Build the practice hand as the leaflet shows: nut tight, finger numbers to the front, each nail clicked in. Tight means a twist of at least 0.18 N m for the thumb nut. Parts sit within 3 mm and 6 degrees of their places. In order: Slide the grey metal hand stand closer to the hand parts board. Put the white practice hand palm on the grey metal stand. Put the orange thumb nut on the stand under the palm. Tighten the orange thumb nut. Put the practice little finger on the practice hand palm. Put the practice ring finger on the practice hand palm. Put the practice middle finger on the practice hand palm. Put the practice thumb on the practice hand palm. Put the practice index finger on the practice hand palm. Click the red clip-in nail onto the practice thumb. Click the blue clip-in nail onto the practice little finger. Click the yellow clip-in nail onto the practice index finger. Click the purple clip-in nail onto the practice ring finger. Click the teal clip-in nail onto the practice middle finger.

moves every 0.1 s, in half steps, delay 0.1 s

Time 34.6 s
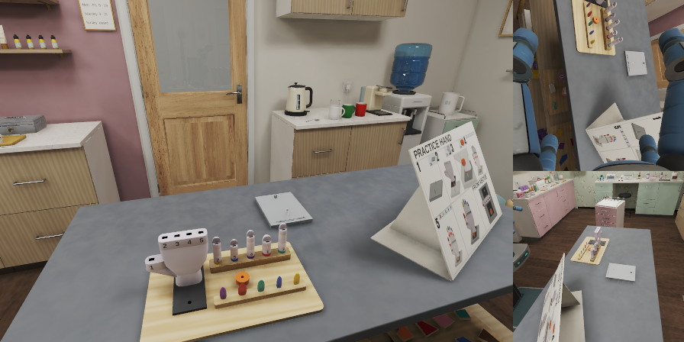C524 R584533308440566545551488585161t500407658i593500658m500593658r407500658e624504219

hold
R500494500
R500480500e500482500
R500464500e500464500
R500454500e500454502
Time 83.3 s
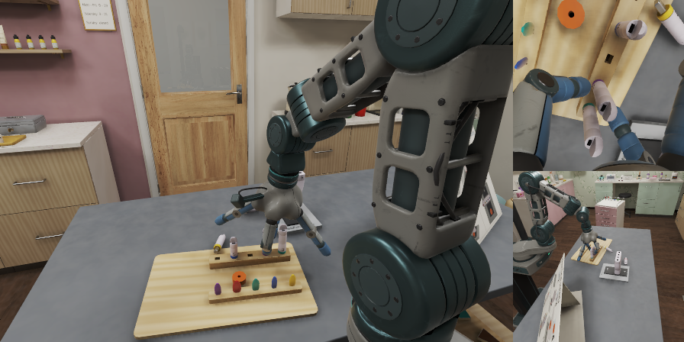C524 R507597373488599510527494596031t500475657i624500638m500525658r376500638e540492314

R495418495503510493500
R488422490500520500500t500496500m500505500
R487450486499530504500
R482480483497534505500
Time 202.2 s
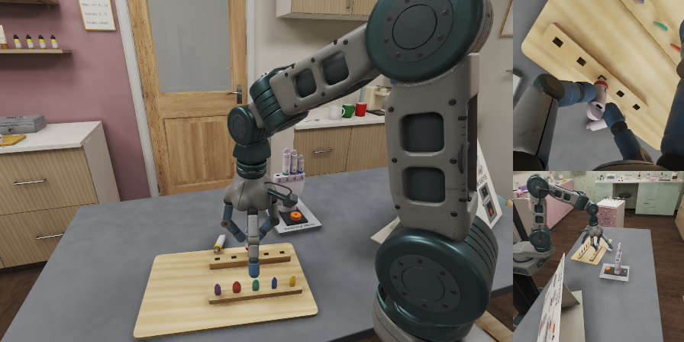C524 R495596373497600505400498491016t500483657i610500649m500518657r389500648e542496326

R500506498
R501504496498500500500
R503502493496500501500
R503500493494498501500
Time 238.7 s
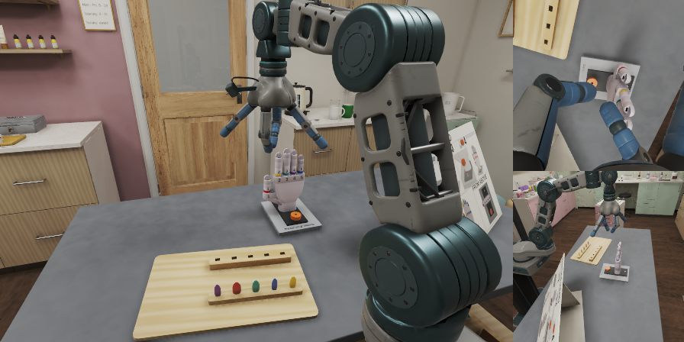C524 R507552403499600502533498594013t500483657i624500638m500515657r376500638e538500339

R466498393498496500500t500501500i501500500m500498499r500500499e480476402
R464502393498496498500t500502499i498500502m500496498r502500502e481482406
R464508393498496498500t500505498i493500505m500493496r503500503
R469516396498496498500t500498502i502500498m500506503r499500499
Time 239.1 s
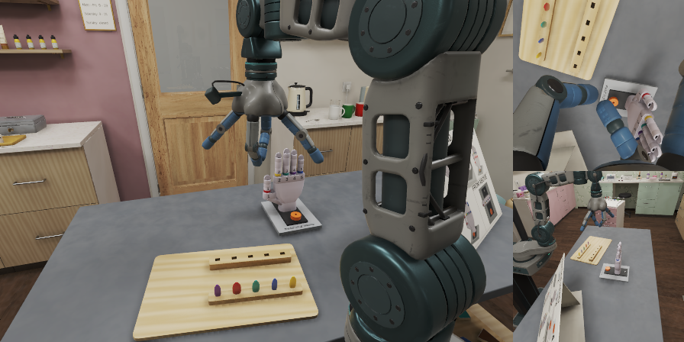C524 R500552380499600502530499595004t500487655i621500641m500509654r378500640e536495319

R470528400498494498500r497500497
R469544404498494498500
R473560416498494498500
R477574427498494500500r499500500
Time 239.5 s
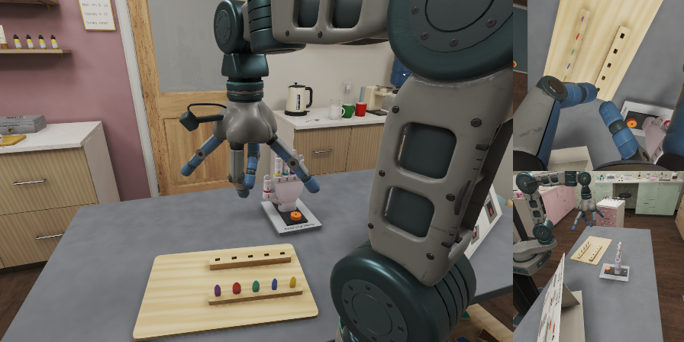C524 R493560359500600501527499596012t500485657i623500639m500515657r377500638e538493303

R482586440498494500500
R487596456
R492594471500496500500
R494586483500496500500
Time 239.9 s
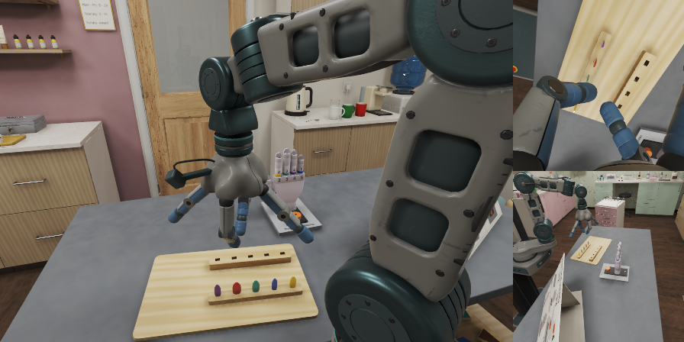C524 R490579348500600500524500597012t500484657i624500638m500516657r376500638e538493298

R498570490
R499556496
R500536500500498502500
hold
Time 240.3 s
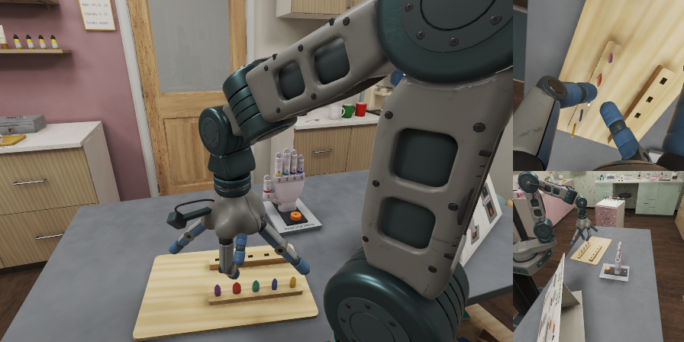C524 R489593346500600500522500598012t500484657i624500638m500516657r376500638e534493301

hold
R502498500500500500500
hold
R500504500
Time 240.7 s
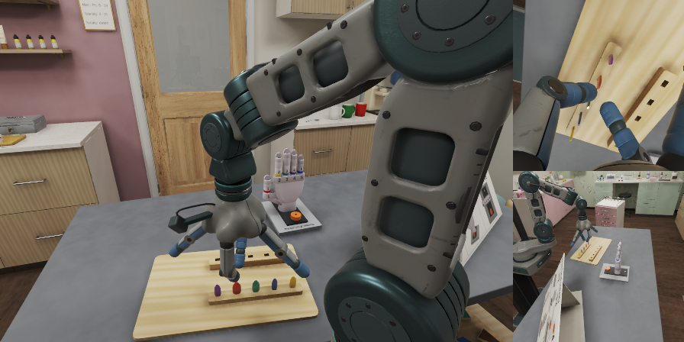C524 R489594346500600500521500598012t500484657i624500638m500516657r376500638e534493301

R500522500
R500540500
R500544500
R500536500
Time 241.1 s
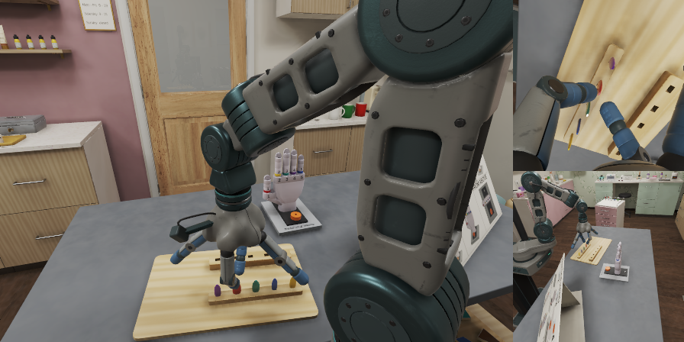C524 R489599346500600500521500598012t500484657i624500638m500516657r376500638e532493303

R500520500
hold
R500500500
Rt500505500m500496500
hold
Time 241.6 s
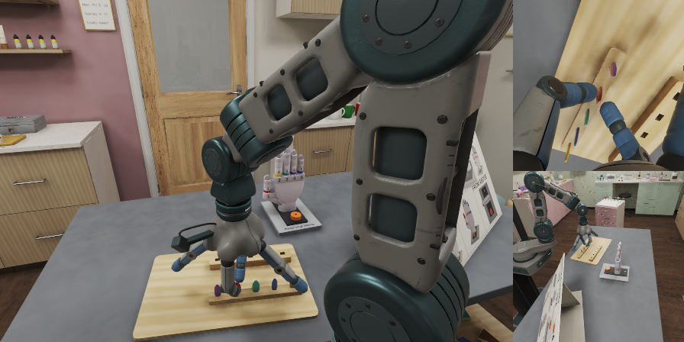C524 R489603346500600500521500598012t500484657i624500638m500516657r376500638e530494305

Rt500505500m500495500
Rt500505500m500495500
Rt500505500m500495500
Rt500502498m500497498
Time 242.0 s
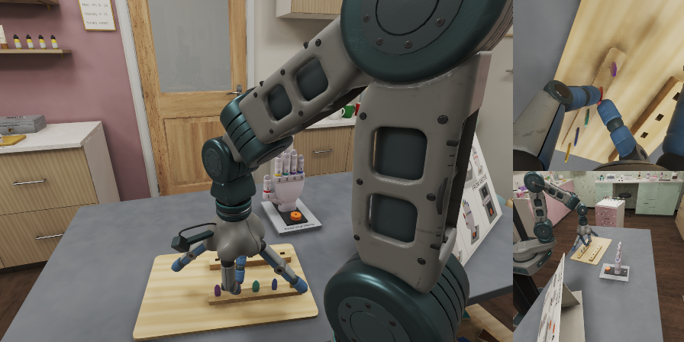C524 R489603346500600500521500598002t500490658i624500638m500511658r376500638e530494305

Rt500507495i496500503m500489493r502500502
Rt500512492i493500506m500481488r506500505
Rt500513492m500480487r507500506
Ri493500505r507500506
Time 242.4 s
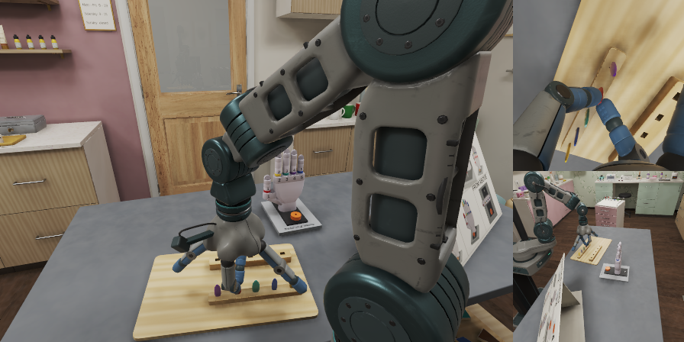C524 R489603346500600500521500598000t500492657i621500641m500509657r378500640e530494305

Ri493500505r507500505
Ri493500505m500481488r507500505
Ri493500505r507500505
Ri493500505r507500505
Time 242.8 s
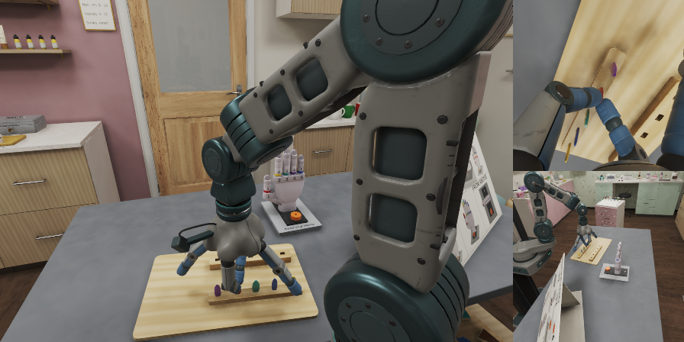C524 R489603346500600500521500598000t500492656i612500647m500509657r387500647e530494305

R500496500i493500504r507500505
R500490500i492500504r504500502
R500482500i493500504r500500499
R500476500i494500503r496500498
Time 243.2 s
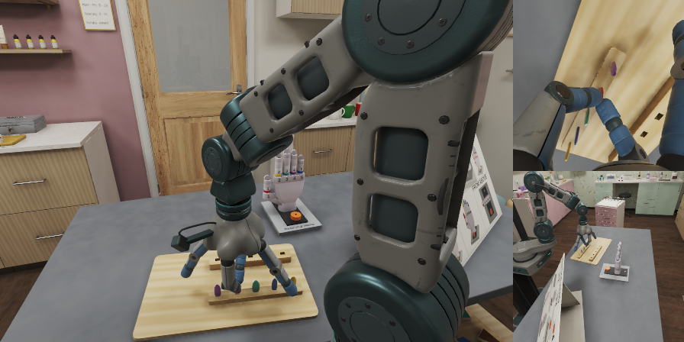C524 R489602346500600500521500598000t500492656i603500653m500509657r395500653e530494305

R502466502r498500499
R503456504498498500500t500512493r502500501
R503444516500494500500r501500500
R509434533500490498500
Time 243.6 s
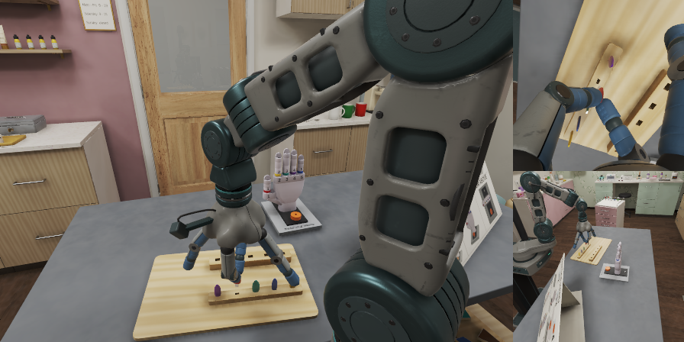C524 R489595346500600500521500598000t500492656i598500656m500509657r393500651e533493302

R513430555500488498500r502500501
R519434576498488500500r505500503
R523444593498488500500
R525456603500488498500
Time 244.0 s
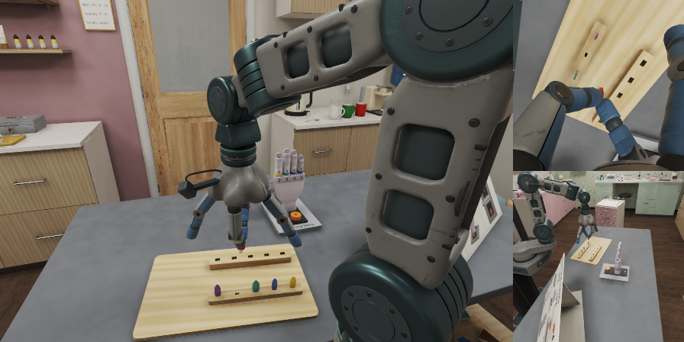C524 R492581357500600500513500599000t500492656i598500656m500509657r396500653e536493304

R526468607500486498500
R526476609500486500500
R528480611502488500500
R528484611502490500500
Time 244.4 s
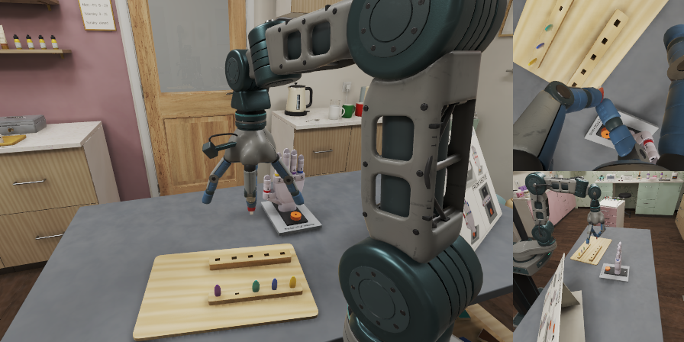C524 R497573378500600499503501600000t500492656i598500656m500509657r398500654e535495319

R526490609502490500500
R528494611500490502500
R527496603500490502500
R524498591502492500500
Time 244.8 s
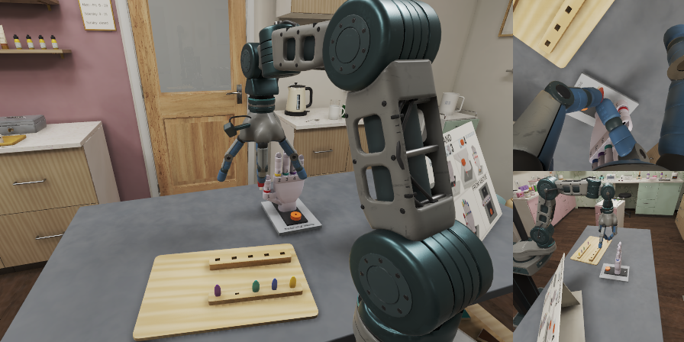C524 R503570401500600499496501600000t500492656i598500656m500509657r399500654e534500337

R517500574502494500500
R511500557502494500500
R509500537
R503500516
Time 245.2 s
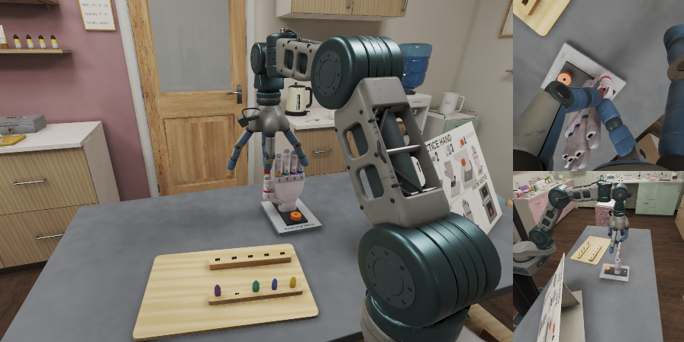C524 R507570418501600499490501600000t500492656i598500656m500509657r399500654e534508351

hold
hold
hold
hold
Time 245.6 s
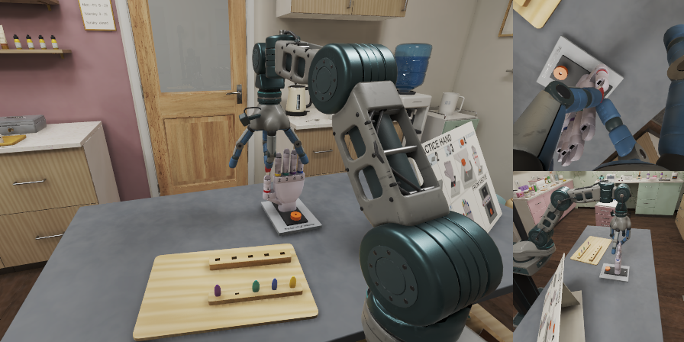C524 R508570420501600500490500599000t500492656i598500656m500509657r399500654e533510353

R500504500
R500506500500500502500
R500508500
R502510500
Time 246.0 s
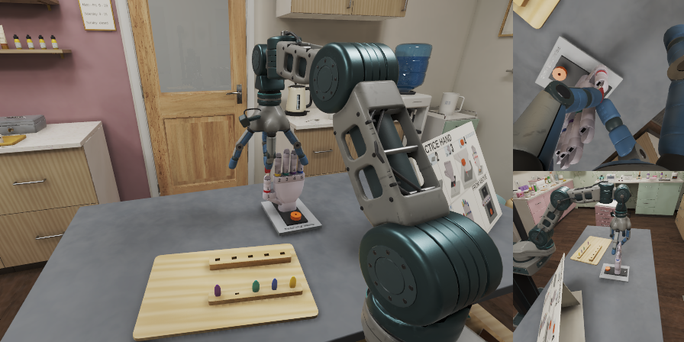C524 R507571420500600500490500599000t500492656i598500656m500509657r399500654e534510353

R500512500
R500512500
R500510500
R500508500
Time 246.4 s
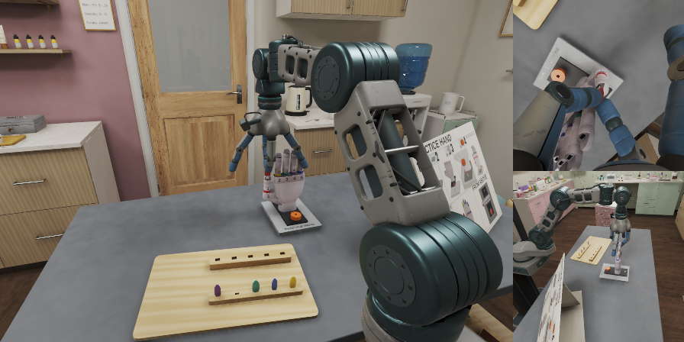C524 R507573420500600500490500599000t500492656i598500656m500509657r399500654e534509353

R500506502
R500506502
R502508500
R502508498
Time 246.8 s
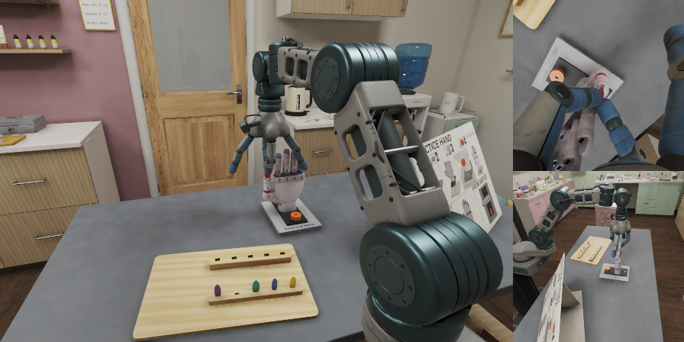C524 R507575420500600500490500599000t500492656i598500656m500509657r399500654e534510353

R500504500m500480487r501500500
hold
hold
Rr503500501
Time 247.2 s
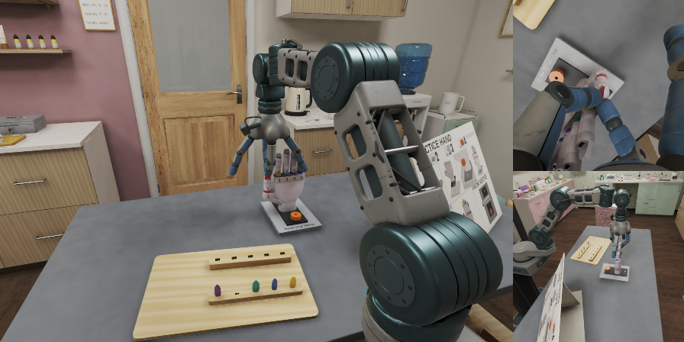C524 R507575420500600500490500599000t500492656i598500656m500509656r400500655e534509353

hold
R500502500
R500506500
R500508500
R500508500
R500512500
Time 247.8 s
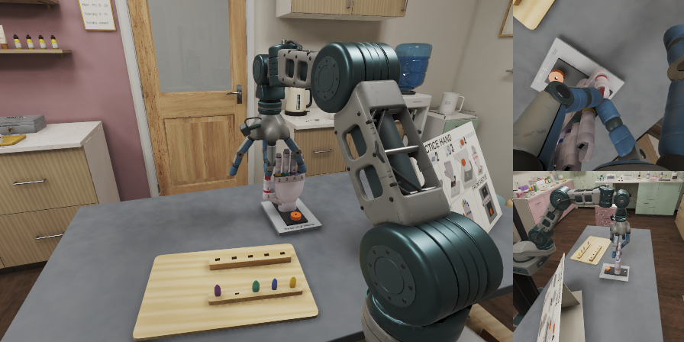C524 R507576420500600500490500599000t500492656i598500656m500509656r402500656e534509353

R500516500
R500518500
hold
hold
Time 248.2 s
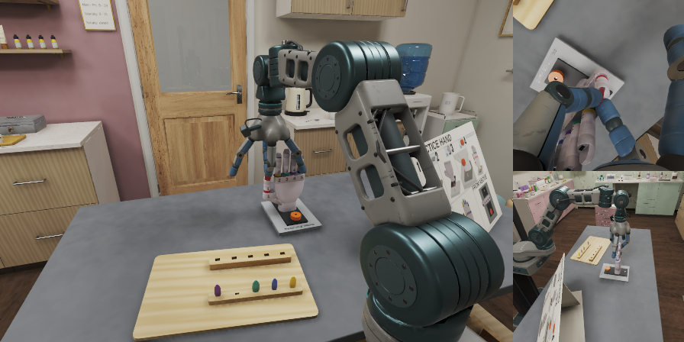C524 R508577420499600501490499599000t500492656i598500656m500509656r402500656e534509353

R500506498502496500500
R501500496504494501500
R501500496506490501500
R503500495506488501500
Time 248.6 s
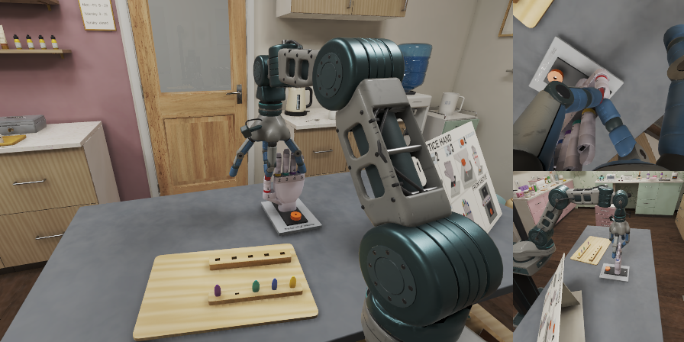C524 R508576419499600502488498599000t500492656i598500656m500509656r402500656e535508351

R502500498504490501500
hold
hold
R500500500
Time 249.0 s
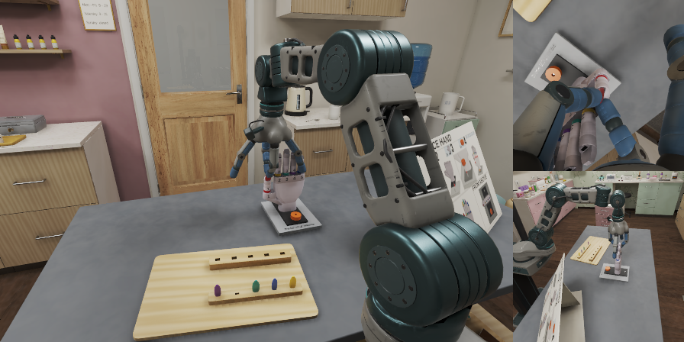C524 R508576419498600505481494598000t500492656i598500656m500509656r402500656e535506349

hold
Rt500506497m500490494
Rt500500499m500500499
Rt500498500m500502500
Rt500496500m500504500
hold
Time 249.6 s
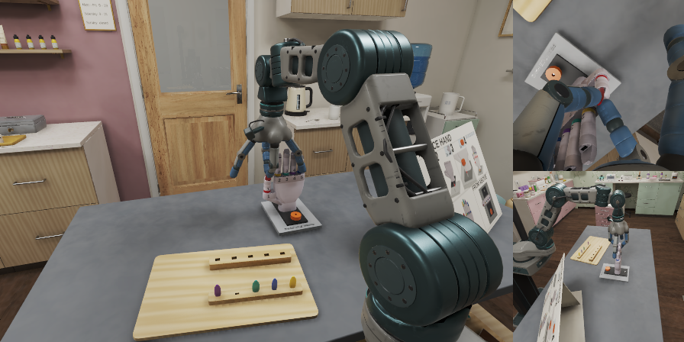C524 R508576419498600505481495598001t500491656i598500656m500511656r402500656e535506349

hold
Rt500497500i513500493r488500493
Rt500497501i518500490m500502501r485500491
R500496500i517500489r481500488
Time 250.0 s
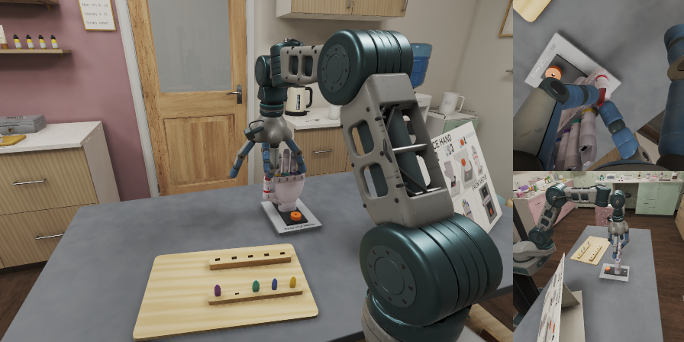C524 R508576419498600505481495598008t500487656i600500654m500514656r400500654e535506349

R500488500t500498501i513500490r485500490
R500478492r489500492
R502472477500502500500i506500495r494500495
R501474453i504500496m500501500r497500497
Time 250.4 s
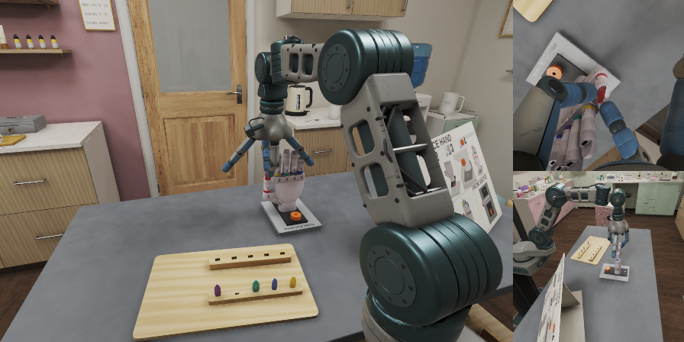C524 R508574418498600505482494598012t500484658i619500642m500515657r380500641e536505348

R500478431498504500500i503500497r498500498
R501482412i502500498
R500488398496504501500
R500492390496504499500
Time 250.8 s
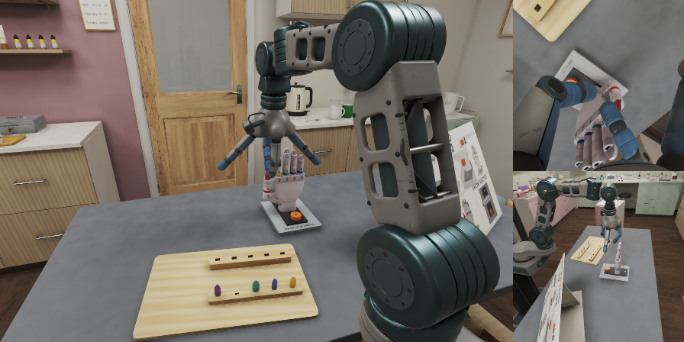C524 R508569405498600505484495599013t500484658i623500639m500516657r376500639e538499336

R500496388496504499500
R500500388496504499500
R500506388496504499500
R500516390496506499500
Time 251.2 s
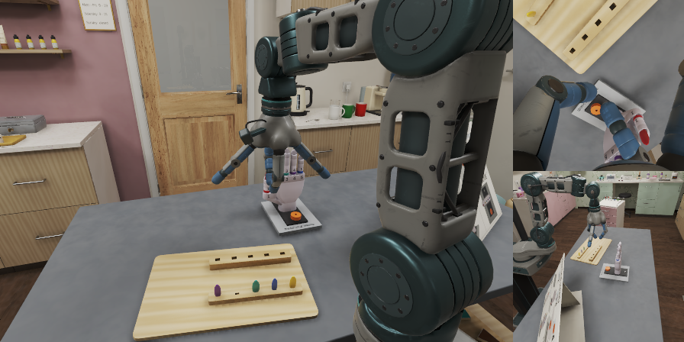C524 R508568382498600504487496599013t500484658i624500638m500516657r376500638e543494316

R501526392496506499500
R500542400496506499500
R499560413496504499500
R499572433496504499500
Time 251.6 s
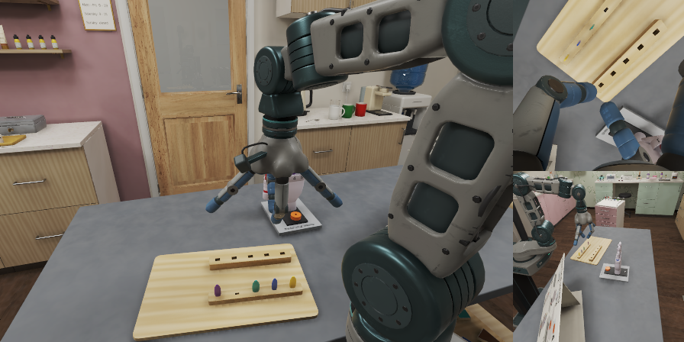C524 R508574360498600502491497600013t500484658i624500638m500516657r376500638e548494299

R502574457498504498500
R502566477498504498500
R500552490
R499534496
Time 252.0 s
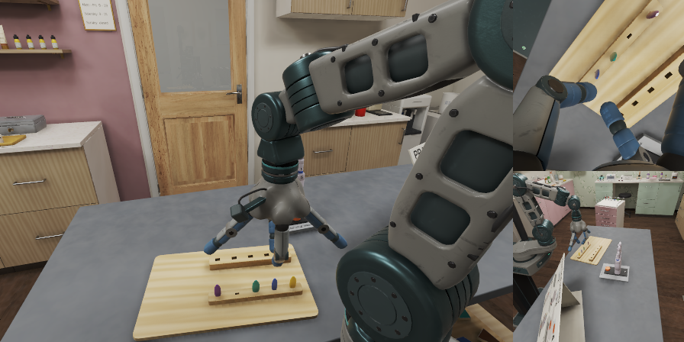C524 R508589349500600501494499600013t500484658i624500638m500516657r376500638e548494296

hold
R500502500
hold
hold
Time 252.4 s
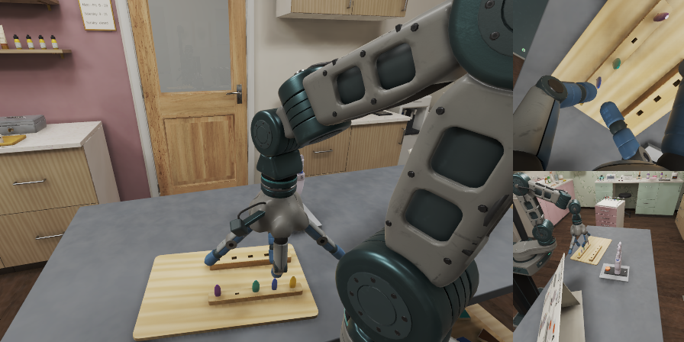C524 R508593349500600500494500600013t500484658i624500638m500516657r376500638e546494298

R500514500
R500528500500502500500
R500534500
R500534500
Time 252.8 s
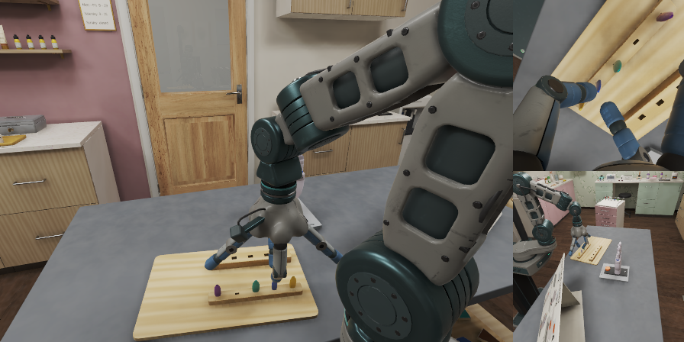C524 R508597349500600500495500600013t500484658i624500638m500516657r376500638e545494299

R502530500
R502522500
R500510500
hold
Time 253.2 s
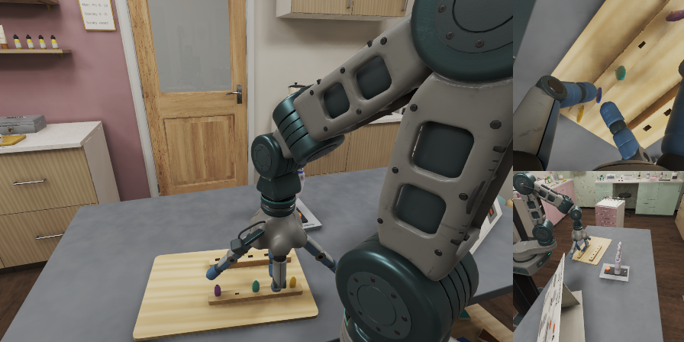C524 R508603349500600500495500600013t500484658i624500638m500516657r376500638e542493303

hold
Rt500505500m500496500
hold
Rt500506500m500495500
Rt500506500m500495500
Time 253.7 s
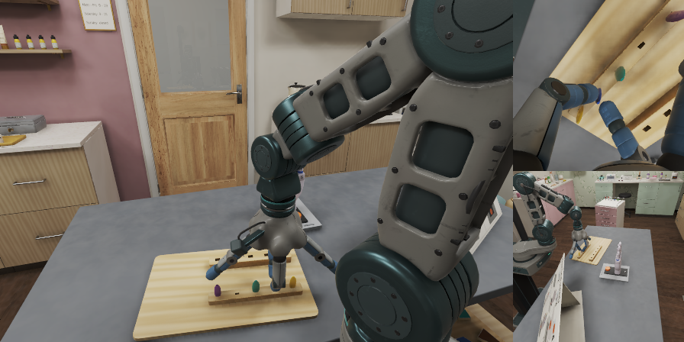C524 R508603349500600500495500600007t500488658i624500638m500514657r376500638e542493303

Rt500505500m500495500
Rt500502499m500499499
R500502500t500506496i499500501m500491494r501500501
Rt500511493i496500504m500483489r505500504
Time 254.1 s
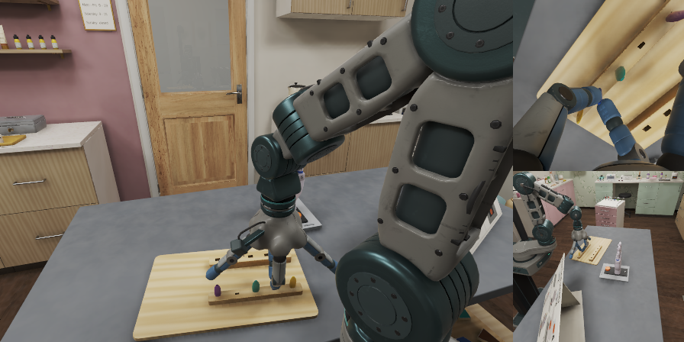C524 R508603349500600500495500600001t500492658i624500638m500511658r376500638e542493303

Rt500513492i493500506m500479487r507500506
Ri493500506r507500506
Ri493500505r507500505
Ri493500505r507500505
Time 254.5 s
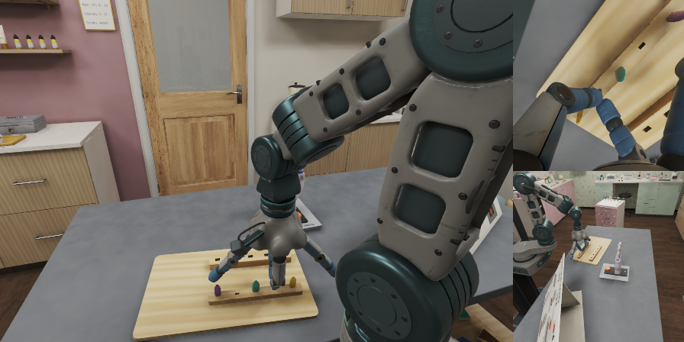C524 R508603349500600500495500600000t500493657i618500644m500510657r382500644e542493303

Ri493500505r507500505
Ri493500505r507500505
R500496500i493500505r507500505
R500490500
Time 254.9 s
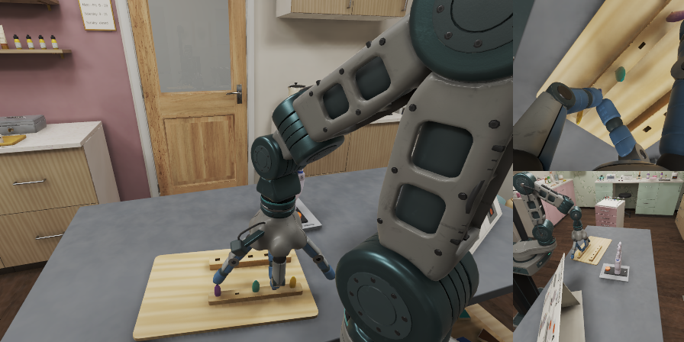C524 R508603349500600500495500600000t500493657i610500650m500510657r391500650e542493303

R500482500i499500501r502500501
R500476500i503500498r498500499
R500466500
R500454502500498500500r500500499
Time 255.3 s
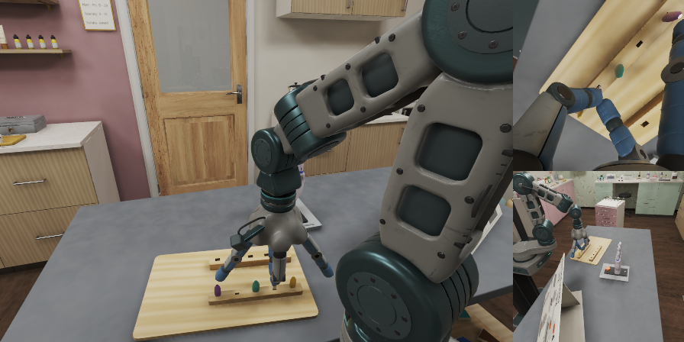C524 R508600349500600500495500600000t500493657i606500652m500510657r394500652e544493301

R504440509r499500499
R506426519500496498500r501500500
R511414535500494498500r505500502
R516410550498494500500
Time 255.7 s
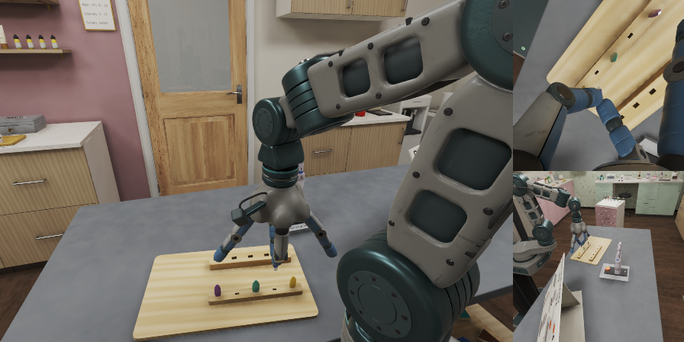C524 R509587351500600501493499600000t500493657i608500651m500510657r393500651e548494296

R522416569498494500500r506500503
R525428585500494498500r505500503
R527440595500494498500
R530452600500494500500
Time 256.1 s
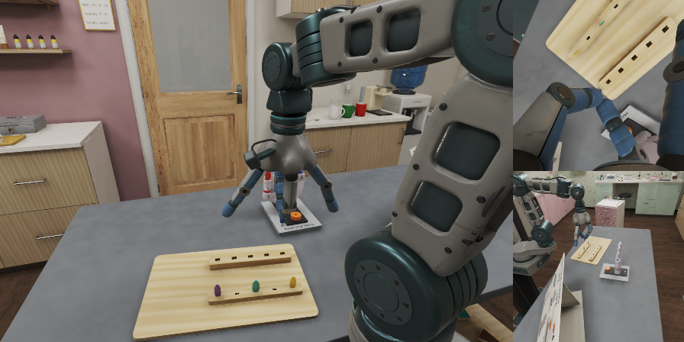C524 R513570364500600500489500599000t500493657i609500651m500510657r400500655e549494302

R534462607500494500500
R534470609500496500500
R533478612500496500500
R533484612502494500500
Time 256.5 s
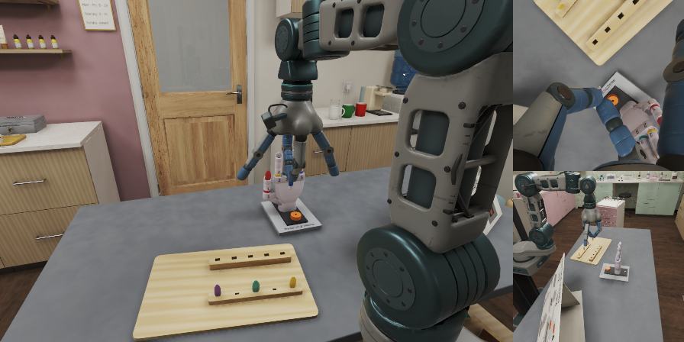C524 R519561385500600499485501599000t500493657i609500651m500510657r402500656e547494319

R535490613502494500500
R535494611502496500500
R533498605502496500500
R529500594
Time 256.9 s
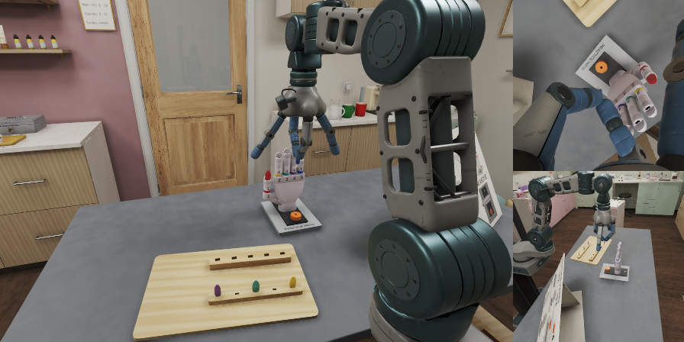C524 R526557408500600499481501598000t500493657i609500651m500510657r402500656e546499339

R524502577502498500500
R518502562502498500500
R512502540
R504502520
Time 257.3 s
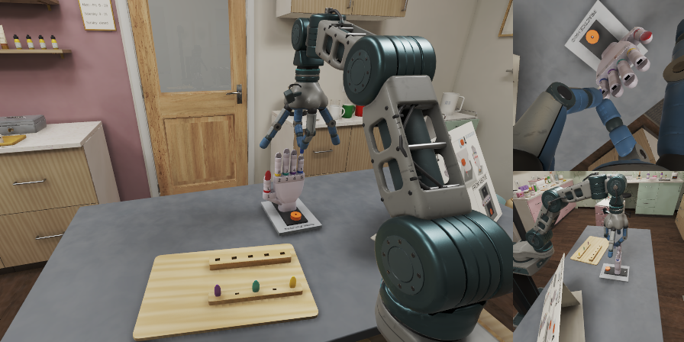C524 R531557424500600499479501598000t500493657i609500651m500510657r402500656e547509356

hold
hold
hold
hold
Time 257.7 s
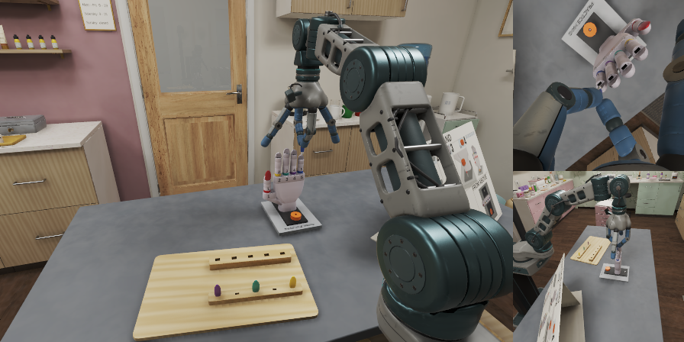C524 R532557427500600500479500598000t500493657i609500651m500510657r402500656e547511359

R500502502
R500506502500500502500
R500508502
R500510500
R500512500
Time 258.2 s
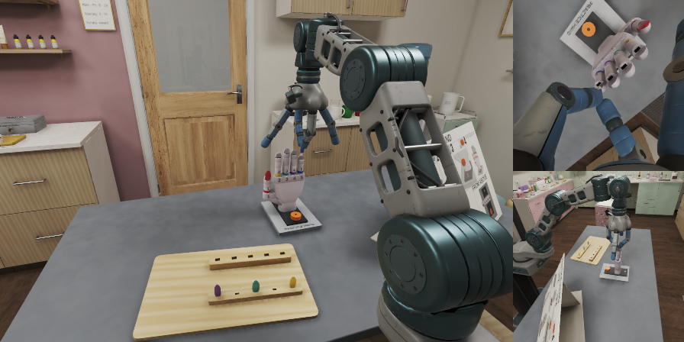C524 R532558427499600500479500598000t500493657i609500651m500510657r402500656e547510358

R500512500
R500508500
R500506502
R500506502
